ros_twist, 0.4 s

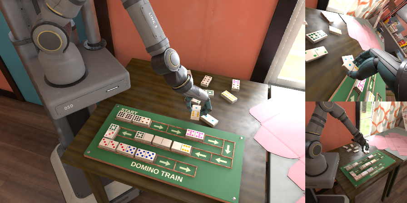R 399 307 62, 0 0 -100, 71 70 0, 23, tips 14 21 105, 18 56 105, 4 57 105. Base. Camera 768 -93 637, -60 37 -71, 54 84 -2

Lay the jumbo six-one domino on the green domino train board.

twist: {linear: {x: 0.130, y: -0.031, z: 0.001}, angular: {x: 0.00, y: -0.01, z: -1.30}}
gripper: {position: 0.009}
thumb: {thumb_x: 0.000, thumb_y: 0.000, thumb_z: 0.000}
index: {index_x: 0.000, index_y: 0.000, index_z: 0.000}
middle: {middle_x: 0.000, middle_y: 0.000, middle_z: 0.000}
cmd_vel: {linear: {x: 0.000, y: 0.000}, angular: {z: 0.000}}
